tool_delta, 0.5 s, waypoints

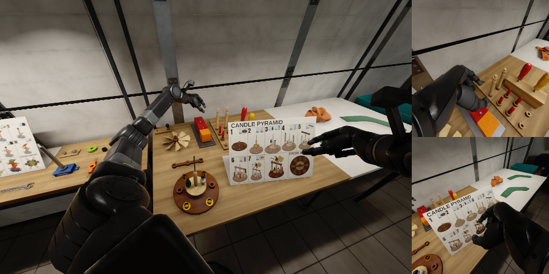R 290 268 279, -46 77 45, 70 0 71, 21, tips 15 21 124, 15 72 126, 6 44 75, -10 40 66, -21 39 59. L -17 389 737, 63 78 -3, -13 7 -99, 22, tips 15 -22 124, 15 -73 125, 6 -44 74, -10 -40 66, -21 -39 59. Base. Head 44 39. Camera 602, -1 64 77, 100 1 0

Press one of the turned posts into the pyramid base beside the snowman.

R500500500500500500501t500500500i500500500m500500500r500500500l500500500 L499450584523506461501t500500500i500500500m500500499r500500500l500500500 B500500500
